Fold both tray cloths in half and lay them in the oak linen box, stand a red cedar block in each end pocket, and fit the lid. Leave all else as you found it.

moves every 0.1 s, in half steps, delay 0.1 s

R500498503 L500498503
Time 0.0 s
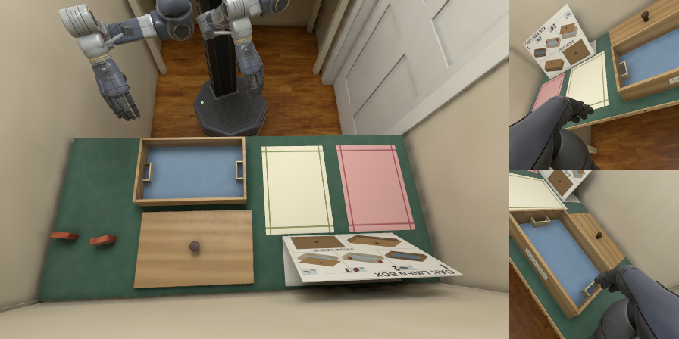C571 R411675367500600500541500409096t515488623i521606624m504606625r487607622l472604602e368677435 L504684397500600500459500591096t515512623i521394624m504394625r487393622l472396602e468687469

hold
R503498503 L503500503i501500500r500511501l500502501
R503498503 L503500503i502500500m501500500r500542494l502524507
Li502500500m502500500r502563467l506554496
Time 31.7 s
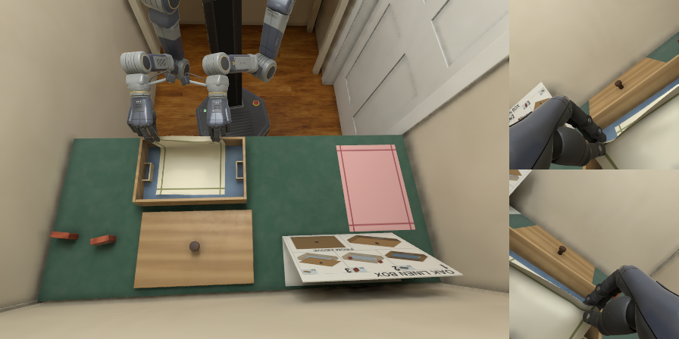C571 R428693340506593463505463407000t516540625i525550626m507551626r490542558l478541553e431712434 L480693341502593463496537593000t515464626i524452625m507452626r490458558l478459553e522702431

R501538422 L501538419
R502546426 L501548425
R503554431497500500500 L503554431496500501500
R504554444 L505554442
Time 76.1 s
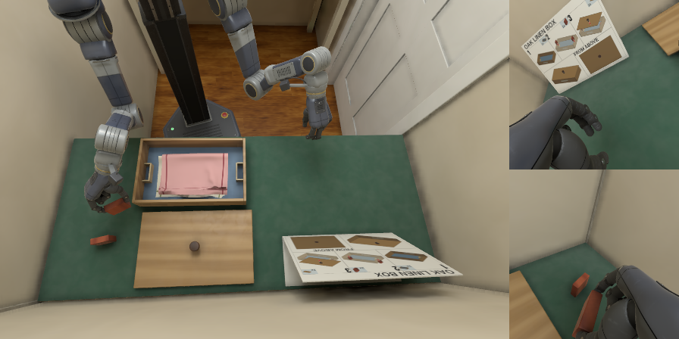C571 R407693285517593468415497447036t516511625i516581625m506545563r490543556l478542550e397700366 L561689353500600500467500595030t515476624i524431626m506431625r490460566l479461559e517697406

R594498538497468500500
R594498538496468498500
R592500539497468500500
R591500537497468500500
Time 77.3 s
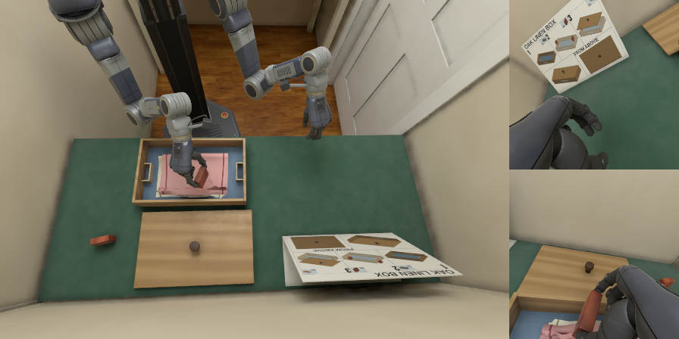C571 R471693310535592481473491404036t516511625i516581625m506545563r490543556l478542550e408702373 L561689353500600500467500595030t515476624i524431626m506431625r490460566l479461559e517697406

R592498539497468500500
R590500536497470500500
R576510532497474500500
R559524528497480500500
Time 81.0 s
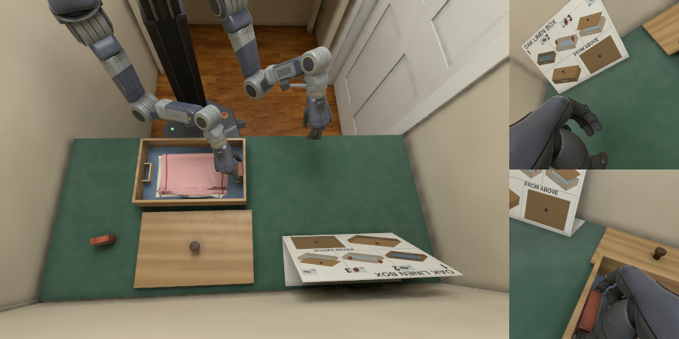C571 R501718324542591499503498400036t516512624i515581625m506545563r490543556l478542550e411704378 L561689353500600500467500595030t515476624i524431626m506431625r490460566l479461559e517697406

hold
R497498500t502517498i501483498
Rt500506500i500494500
R498498501t500499500i500501500
R498496501t500498500i500502500
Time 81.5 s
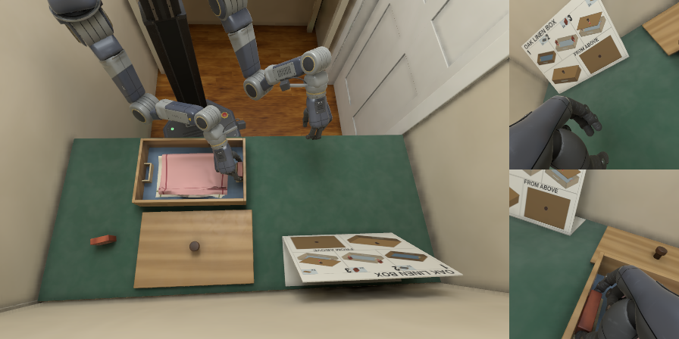C571 R501718324541591500503499400037t516511624i515581626m506545563r490543556l478542550e411703378 L561689353500600500467500595030t515476624i524431626m506431625r490460566l479461559e517697406

R498486501500500506500t500497500i500503500
R501474502501500513500t500496500i500504500
R503470503500500516500t499491500i500509500m500499505r500500503l500498504e528474471
R503468503500500518500t499493500m500499506r500499504l500499503
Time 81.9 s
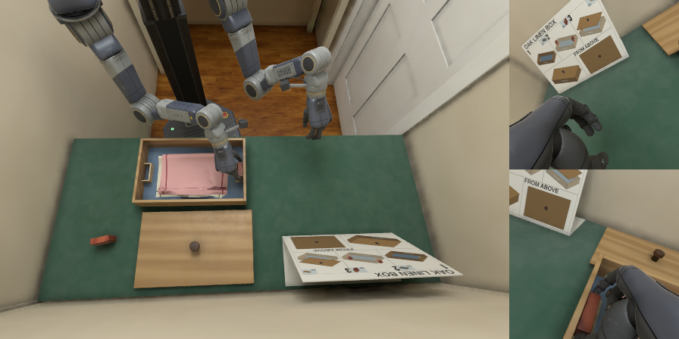C571 R501716324537593500503499400042t516508624i515585626m506545563r490543556l478542550e414701376 L561689353500600500467500595030t515476624i524431626m506431625r490460566l479461559e517697406

R501464502500500518500m500500506r500498507l501498506
R501460504502500517500i500501500m500500506r500499504l501499502
R499450508500500518500m500500505r500501504l500500502
R498442513500500518500m500499504r500500502l500500502
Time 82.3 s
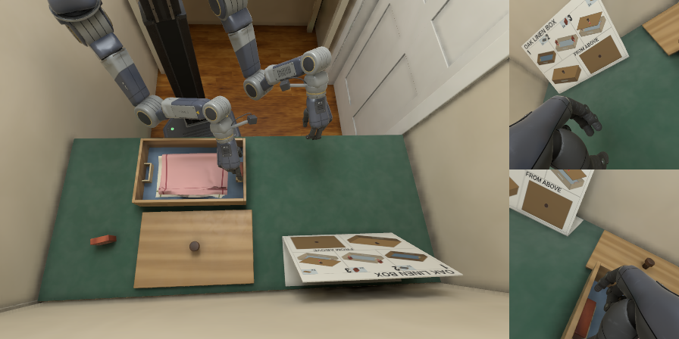C571 R502708324524597501503500400052t515501624i515592626m506544570r490541562l479540556e421695370 L561689353500600500467500595030t515476624i524431626m506431625r490460566l479461559e517697406

R495446512499500514500m500500502r500500502
R495458510499500508500
R497476505501500504500r500499501l500500502
R497492503r500499501
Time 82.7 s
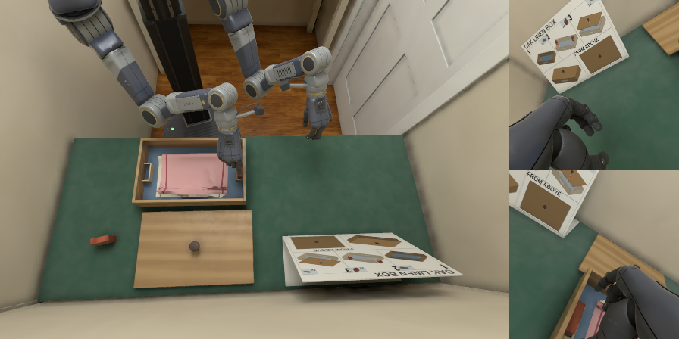C571 R501697326513599500503499400052t515501624i515592626m506544574r490541564l478540558e428688367 L561689353500600500467500595030t515476624i524431626m506431625r490460566l479461559e517697406

Rr500499501
Rl501499501
hold
hold
R497500500
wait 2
R496500501
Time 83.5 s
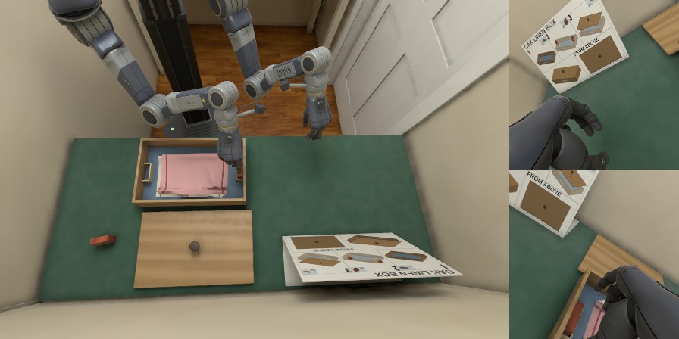C571 R501696326513599501503500400052t515501624i515592626m506544574r490540566l479539560e428688367 L561689353500600500467500595030t515476624i524431626m506431625r490460566l479461559e517697406

hold
hold
R478498490500506500500t500498500i500502500 L500498503
R455500476501514502500 L501498504
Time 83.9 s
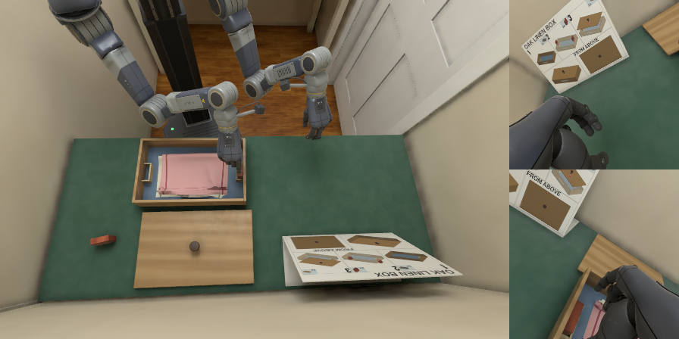C571 R500697326512599501503500400052t515501624i515592626m506544574r490540566l479539560e428688367 L561689353500600500467500595030t515476624i524431626m506431625r490460566l479461559e517697406

R434502464501520502500
R419502456500526503500
R414502453500528503500
R413502452503528503500
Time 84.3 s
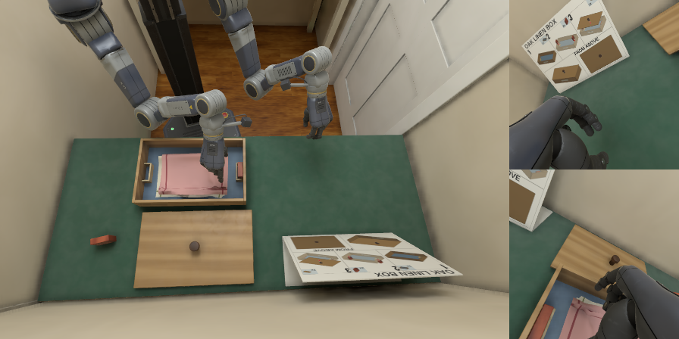C571 R485697317511599499486501401055t515499624i515594626m506544574r490540566l479539560e423690365 L562689353500600500467500595030t515476624i524431626m506431625r490460566l479461559e517697406

R410502451503528503500e467506484
R410502451501528502500e467504484
R411504450501530502500e470504487
R411504450501530504500
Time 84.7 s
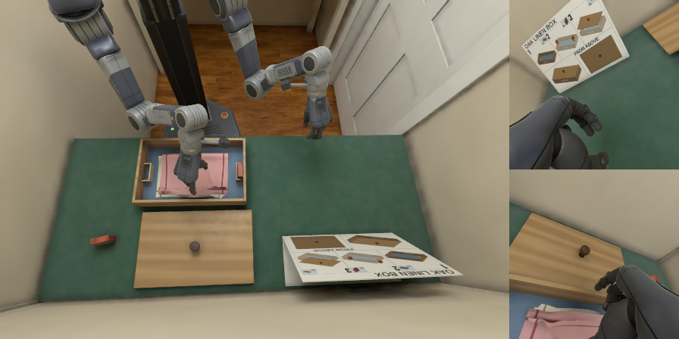C571 R466698306510600499465502407055t515499624i515594626m506544574r490540566l479539560e415692363 L562689353500600500467500595030t515476624i524431626m506431625r490460566l479461559e517697406

R410502451501528504500
R413502452503528503500
R413502452501528502500
R413502452500528503500
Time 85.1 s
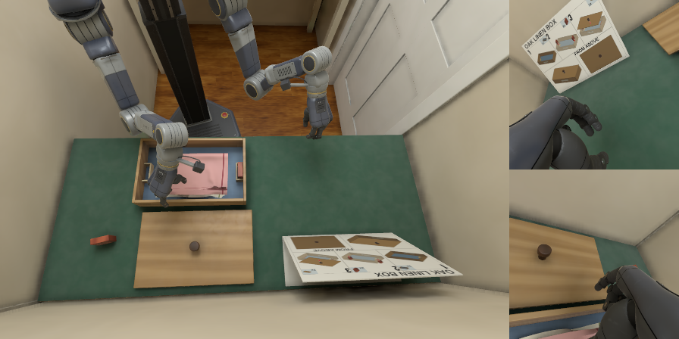C571 R446699294507600499445503417055t515499624i515594626m506544574r490540566l479539560e410692360 L562689353500600500467500595030t515476624i524431626m506431625r490460566l479461559e517697406

R411504450501530504500
R411502450503530503500
R413502452501528502500
R413502452500528503500
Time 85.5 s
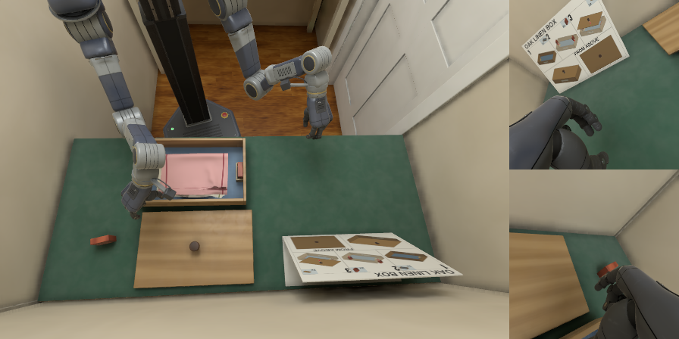C571 R427700282504600499427503431055t515499624i515594626m506544574r490540566l479539560e405690356 L562689353500600500467500595030t515476624i524431626m506431625r490460566l479461559e517697406

R411502450500528503500
R410502451500528503500
R411502453500528503500e474466467
R414502453500528503500
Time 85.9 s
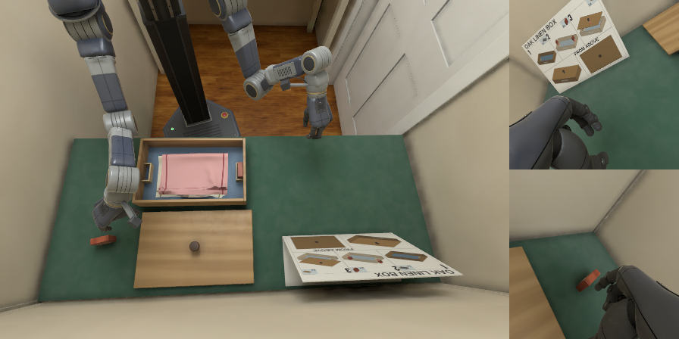C571 R407701271502600499414502449055t515499624i515594626m506544574r490540566l479539560e401686350 L561689353500600500467500595030t515476624i524431626m506431625r490460566l479461559e517697406

R417502453503528503500
R422502456501526502500
R439500466500520503500
R456500477500514503500
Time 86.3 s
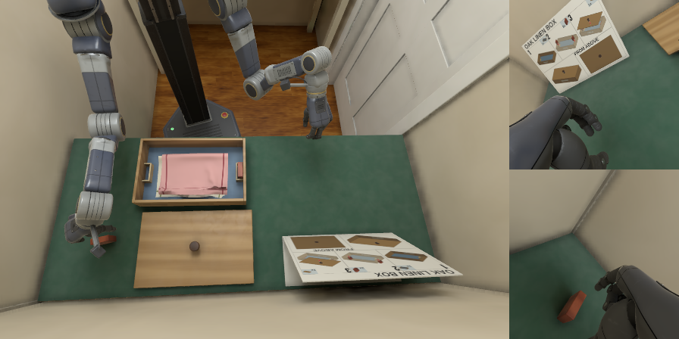C571 R388702260500600501405500469055t515499624i515594626m506544574r490540566l479539560e395674341 L561689353500600500467500595030t515476624i524431626m506431625r490460566l479461559e517697406

R478498490498508501500
R493498498
hold
hold
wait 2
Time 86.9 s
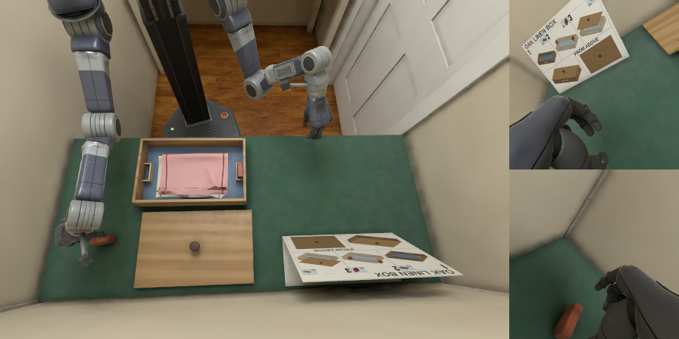C571 R385702258500600500404500472055t515499624i515594626m506544574r490540566l479539560e395672340 L561689353500600500467500595030t515476624i524431626m506431625r490460566l479461559e517697406

R501498504
hold
hold
hold
R500518503
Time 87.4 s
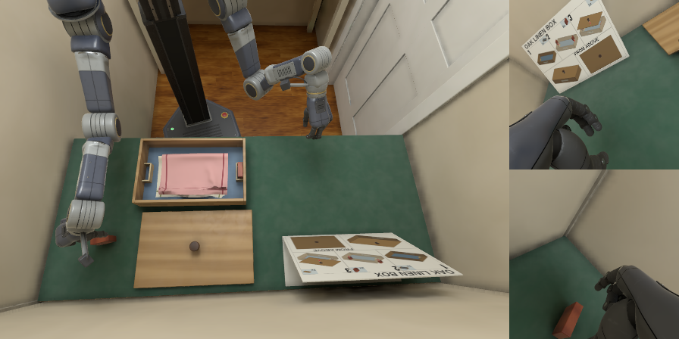C571 R385701258500600500404500472055t515499624i515594626m506544574r490540566l479539560e395672340 L561689353500600500467500595030t515476624i524431626m506431625r490460566l479461559e517697406

R498536504
R498550504
R498554504499502498500
R500548503
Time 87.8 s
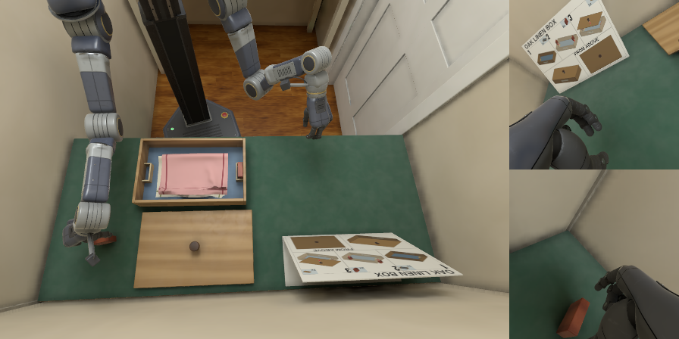C571 R385710258500600500404500472055t515499624i515594626m506544574r490540566l479539560e395675342 L561689353500600500467500595030t515476624i524431626m506431625r490460566l479461559e517697406

R500538503
R500532503
R500526503500500500500
R498514504
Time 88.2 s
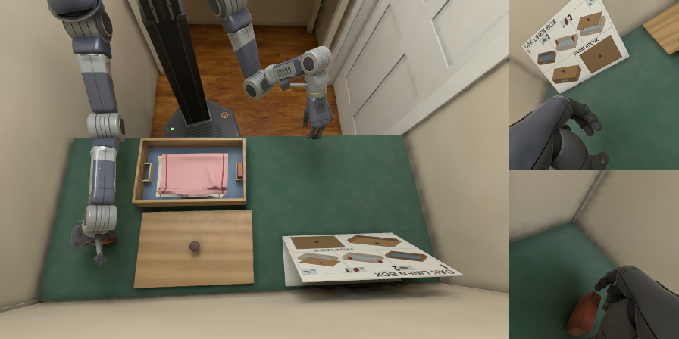C571 R385719258500600500404500473055t515499624i515594626m506544574r490540566l479539560e395677343 L561689353500600500467500595030t515476624i524431626m506431625r490460566l479461559e517697406

R498504501
R498498501
hold
Rt500504500i500497500
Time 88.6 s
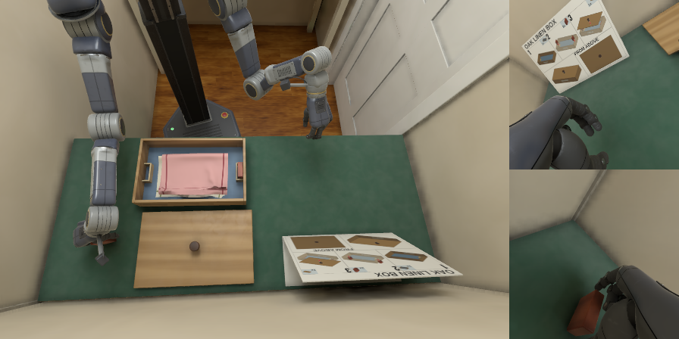C571 R385720258500600500404500473055t515499624i515594626m506544574r490540566l479539560e395677343 L561689353500600500467500595030t515476624i524431626m506431625r490460566l479461559e517697406

R500500503t500512500i500489500
R500502503t500512500i500489500
Rt500511500i500489500
Rt500499500i500498500
Rt500505500i500495500l500501499
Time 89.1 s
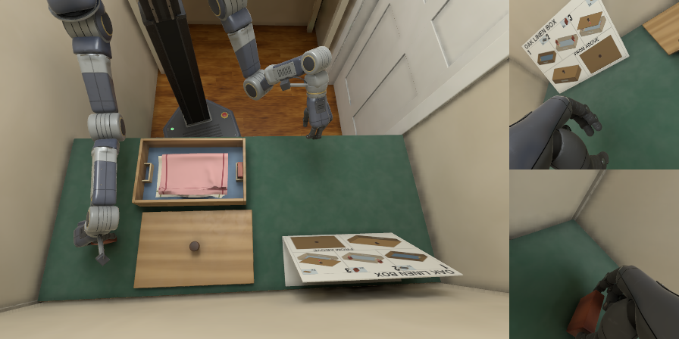C571 R385721258500600500404500473038t515510624i515583626m506544574r490540566l479539560e395677343 L561689353500600500467500595030t515476624i524431626m506431625r490460566l479461559e517697406

Rt501514499i501487499m500500497r500500497l500500497
Rt501523497i502480497l501500497
Rt501521497i502480497m500500497r500500497l501500497
Rt501523496i502477496m500500497r500500497l501501497
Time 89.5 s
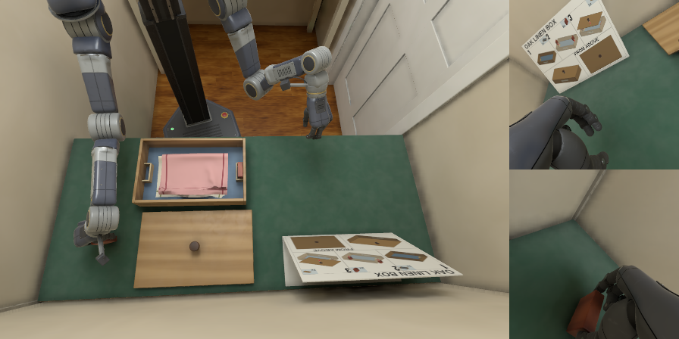C571 R385721258500600500404500473036t515512624i515581626m506544571r490540563l479539557e395677343 L561689353500600500467500595030t515476624i524431626m506431625r490460566l479461559e517697406

R498494501m500500497r500500497
R498474501m500500497r500500497l500500498
R500452503m500500497r500500497l500500498
R500428503
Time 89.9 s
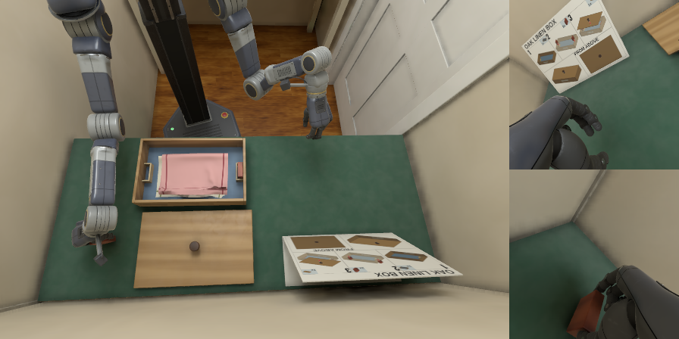C571 R385717258500600500404500473035t515512624i515581625m506544568r490540560l479540554e395677343 L561689353500600500467500595030t515476624i524431626m506431625r490460566l479461559e517697406

R500412503m500500497r500501498l500501498
R502406509501496502500
R506414516501492502500
R516442531500482503500m500501498r499501499l500501499
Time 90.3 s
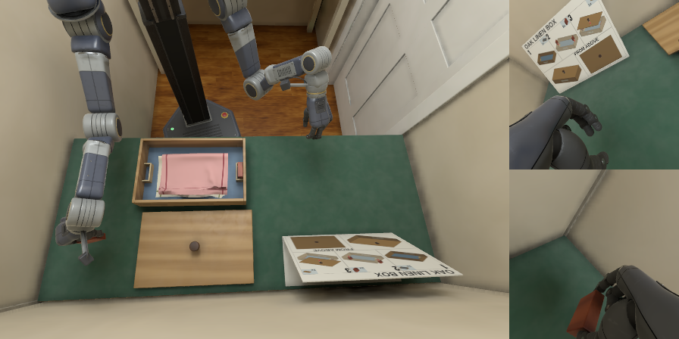C571 R386698259500600500404500471035t515512624i515581625m506544564r491541557l479541552e395673341 L561689353500600500467500595030t515476624i524431626m506431625r490460566l479461559e517697406

R525472547498472504500
R527492556498466504500
R529498557500466503500r500502499
R529500557500466503500
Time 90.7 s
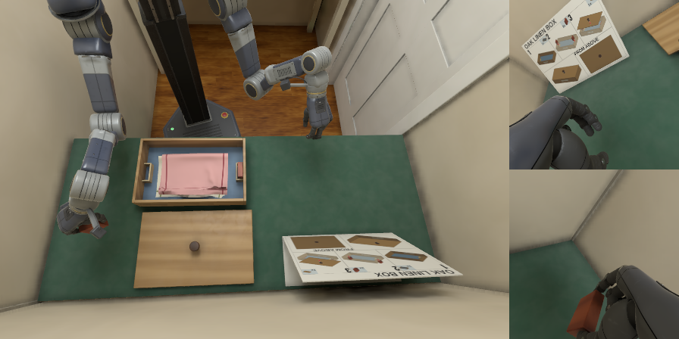C571 R391693269497600498413497451036t515512624i515581625m506545563r490541557l478541551e394681346 L561689353500600500467500595030t515476624i524431626m506431625r490460566l479461559e517697406

R527500556498466504500
R527500556498466504500e485538534
R529500554500466503500
R529500554500466503500
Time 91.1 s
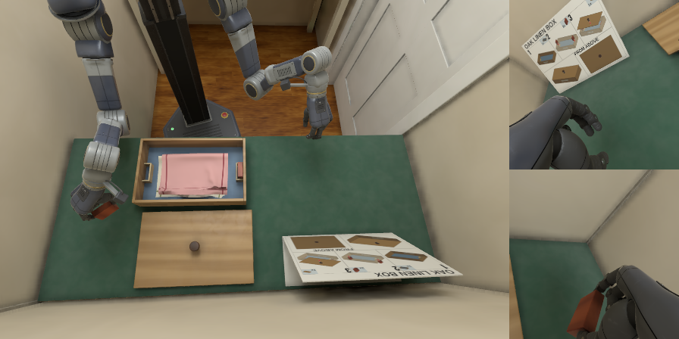C571 R398693283495600496432493427036t515512624i515581625m506545563r490543556l478541551e390694357 L561689353500600500467500595030t515476624i524431626m506431625r490460566l479461559e517697406

R527498556500466506500
R529498557500466506500
R527500556500466503500
R527500556500466503500
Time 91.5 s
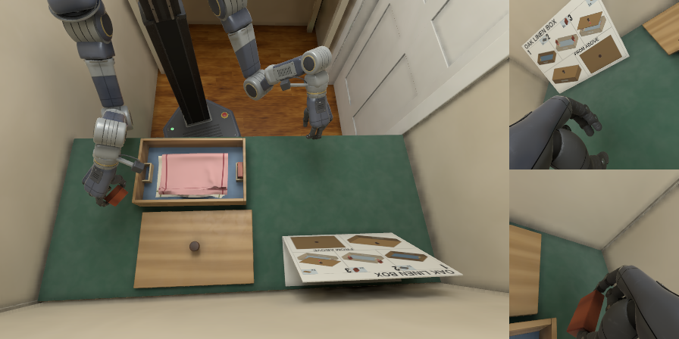C571 R404693294492599494450491414036t515512624i515581625m506545563r490543556l478541551e389699363 L561689353500600500467500595030t515476624i524431626m506431625r490460566l479461559e517697406

R527500556500466503500
R527500556500466503500
R529500554498466504500
R527500556498468504500
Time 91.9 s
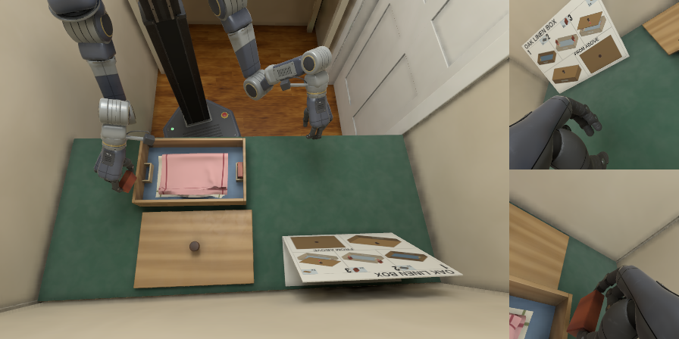C571 R410693306492599491475489404036t515512624i515581625m506545563r490543556l478541551e388704372 L561689353500600500467500595030t515476624i524431626m506431625r490460566l479461559e517697406

R526502554500468503500
R522512550500470503500
R514526543500476503500
R505540530501486502500
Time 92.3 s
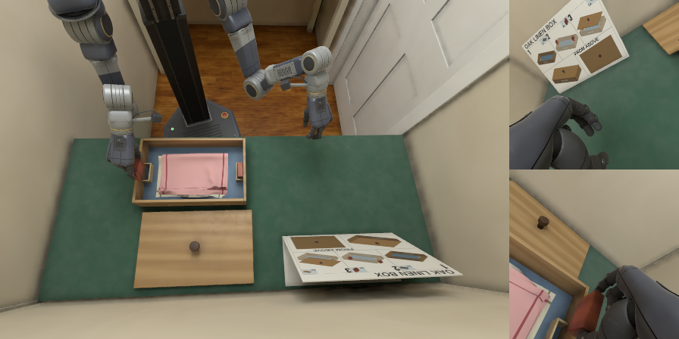C571 R416695317491599487499487401036t515512624i515581625m506545563r490543556l478541551e387708382 L561689353500600500467500595030t515476624i524431626m506431625r490460566l479461559e517697406

R497550518500494500500
R491550511
R491542508
R494524505
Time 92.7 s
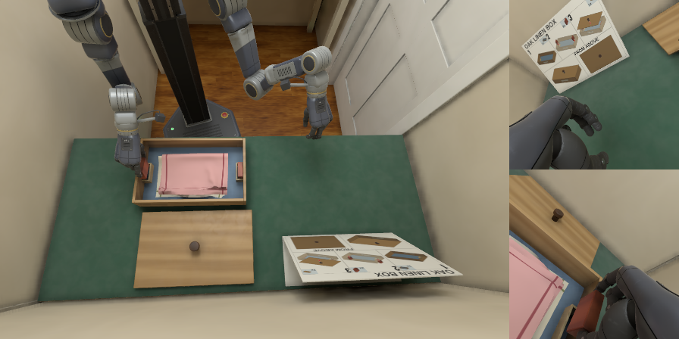C571 R415706321492599487504488401036t515512624i515581625m506545563r490543556l478541551e386712398 L561689353500600500467500595030t515476624i524431626m506431625r490460566l479461559e517697406

hold
hold
hold
hold
R494504502
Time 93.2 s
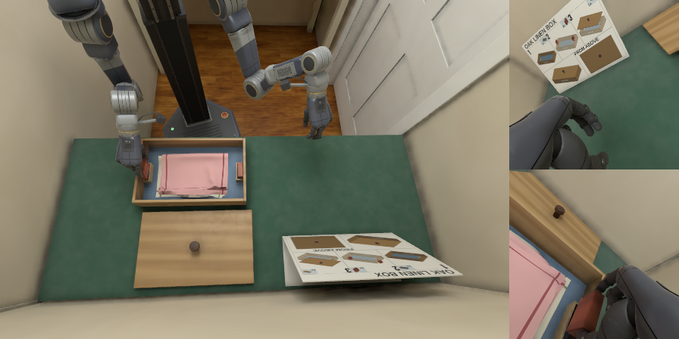C571 R415708321492599487503488401036t515512624i515581625m506545563r490543556l478541551e386712402 L561689353500600500467500595030t515476624i524431626m506431625r490460566l479461559e517697406

R489508502502500499500
R490510504
R494510505
R497510508
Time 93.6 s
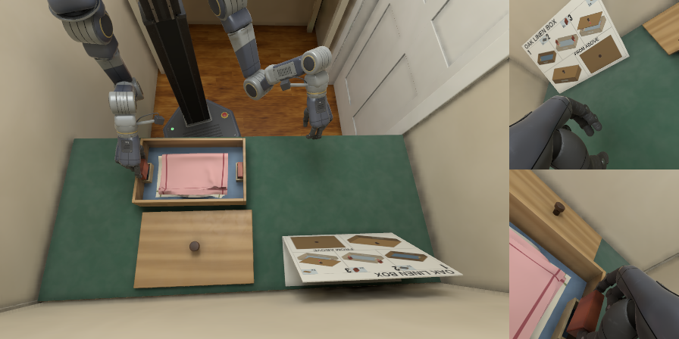C571 R413710321492599488503488401036t515512624i515581625m506545563r490543556l478541551e387712405 L561689353500600500467500595030t515476624i524431626m506431625r490460566l479461559e517697406

R498508507
R498510504502500499500
R497512503506500498500
R496514498507500496500
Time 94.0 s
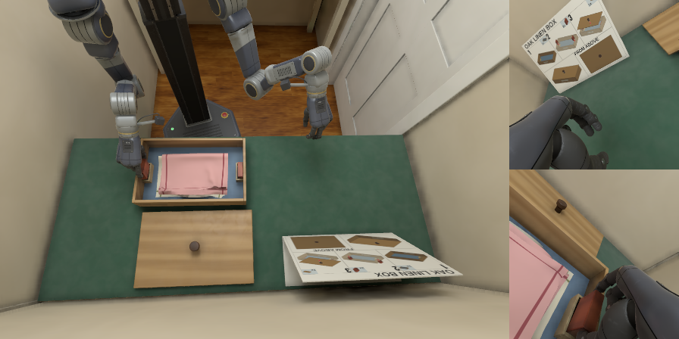C571 R413712322493599489503489401036t515512624i515581625m506545563r490543556l478541551e387712407 L561689353500600500467500595030t515476624i524431626m506431625r490460566l479461559e517697406

R496516495509500495500
R497516497509500492500
R497514497508500493500
R496516495508500493500
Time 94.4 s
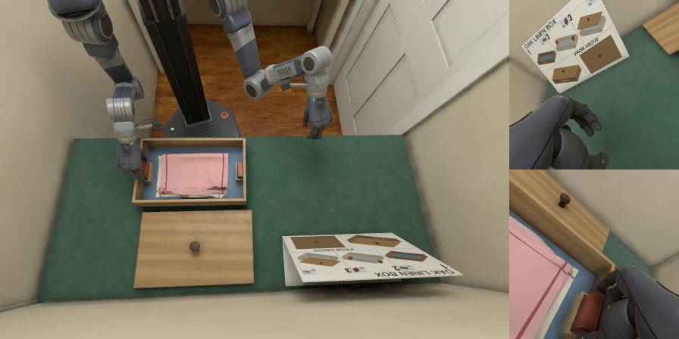C571 R413716321497600496503496400036t515513624i515581625m506545563r490543556l478541551e387712406 L561689353500600500467500595030t515476624i524431626m506431625r490460566l479461559e517697406

R496514495508500493500
R497506497
hold
Rt503522496
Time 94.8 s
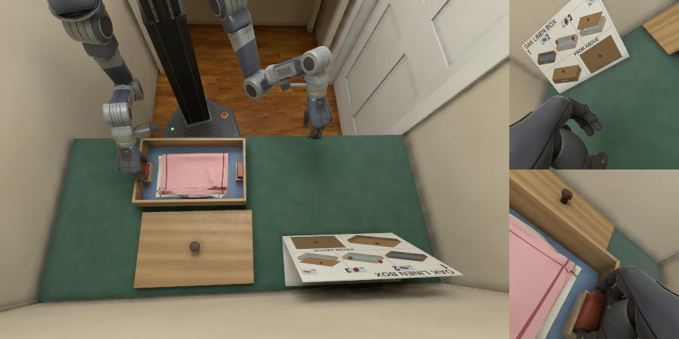C571 R412718321500600500503500400036t515513624i515581625m506545563r490543556l478541551e387712405 L561689353500600500467500595030t515476624i524431626m506431625r490460566l479461559e517697406

R500500503
Rt502517498i501483498
R498498501t500506500i501494500
Rt499499500i500501500
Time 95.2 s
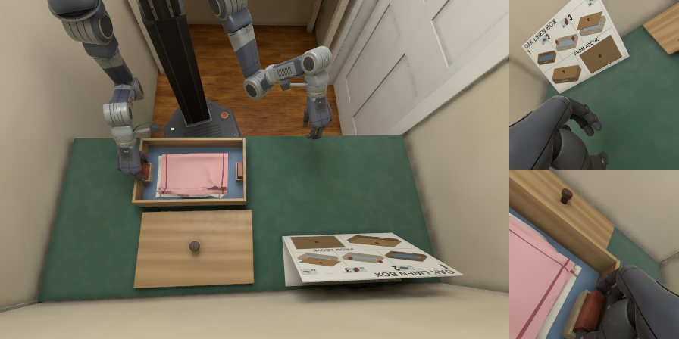C571 R412718321500600500503500400036t516512624i515582625m506545563r490543556l478541551e387712405 L561689353500600500467500595030t515476624i524431626m506431625r490460566l479461559e517697406

Rt499498500i500502500
R500494503t499497500i500503500
R500480503t500496500i500504500
R501464502t500491500i500509500m500499505r500498504l500499501
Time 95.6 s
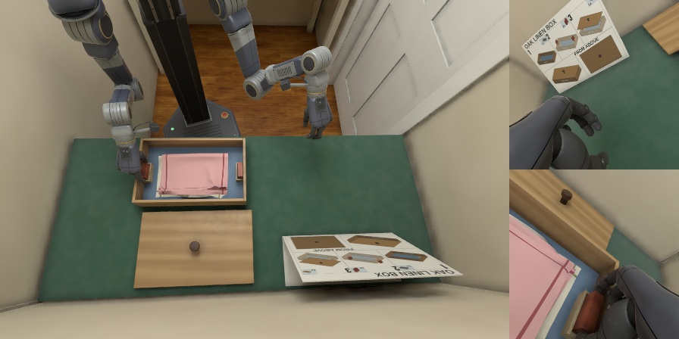C571 R413717321500600500503500400041t515509624i515585626m506545563r490543556l478541551e387712405 L561689353500600500467500595030t515476624i524431626m506431625r490460566l479461559e517697406

R503454503t500493500i500507500m500499506r500499503l500498505
R502448506m500500506r500498507l500499504
R502444509m500500506l500499503
R503440513m500500505r500500504l501500502
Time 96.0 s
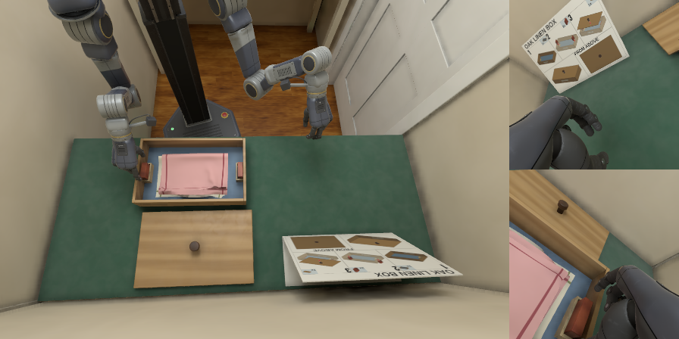C571 R413707321500600500503500400052t515502624i515592626m506544569r490541561l478540555e386712396 L561689353500600500467500595030t515476624i524431626m506431625r490460566l479461559e517697406

R503448513r500500502e493486443
R502462509m500500502r500500502l500500502
R500480506l500500502
hold
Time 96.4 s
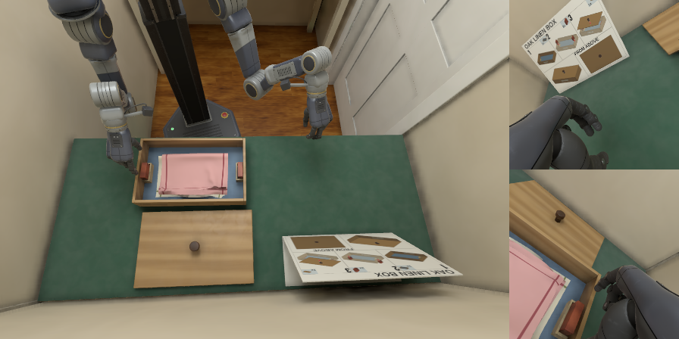C571 R414697323500600500503500400052t515501624i515592626m506544574r490540565l478539557e385709384 L561689353500600500467500595030t515476624i524431626m506431625r490460566l479461559e517697406

R500498503r500500501l500500502
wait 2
Rt500498500i501502500m500500504l501500500
Rt500494500i504507500m499502521
Rt500490499i506510499m498522542
